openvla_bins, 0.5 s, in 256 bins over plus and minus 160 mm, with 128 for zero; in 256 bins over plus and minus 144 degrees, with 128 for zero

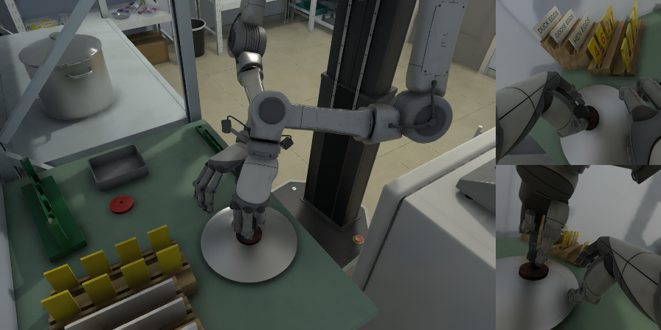R -58 91 791, -16 98 12, -73 -4 -69, 58, tips 13 16 133, 25 90 136, 6 89 135, -11 90 131. L -1 119 723, 0 75 66, 24 -64 73, 28, tips 14 -24 133, 25 -68 135, 5 -69 135, -11 -47 60. Base. Camera 1476, 0 -75 -66

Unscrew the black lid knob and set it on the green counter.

128 128 128 128 128 128 157 127 125 128 128 128 128 128 128 128 128 128 128 129 123 124 128 143 141 78 129 153 136 130 114 132 127 115 133 128 128 128 128 128 128
